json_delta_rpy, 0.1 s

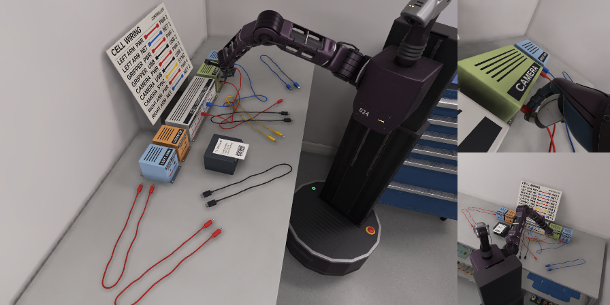R 219 -659 54, 8 -14 -99, -84 -54 0, 6, tips 12 29 104, 18 48 105, 7 48 105, -8 35 48, -18 35 43. Base. Camera 993 237 831, -45 -51 -73, -74 67 0

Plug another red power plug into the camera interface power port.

{"arm": {"position": {"x": 1.2, "y": -1.2, "z": -0.1}, "grip": 0.00}}
